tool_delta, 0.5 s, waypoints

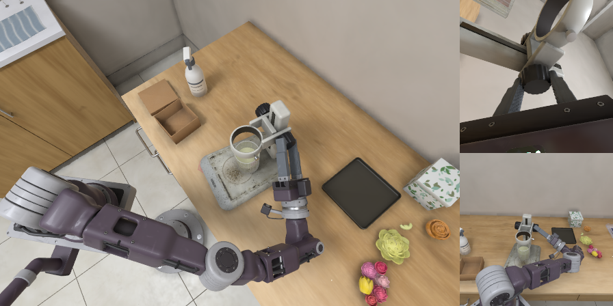R 100 559 281, -7 -34 94, -62 -72 -31, 47. Camera 754, -8 90 42, 100 9 0

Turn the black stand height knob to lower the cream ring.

R500499501512500520490
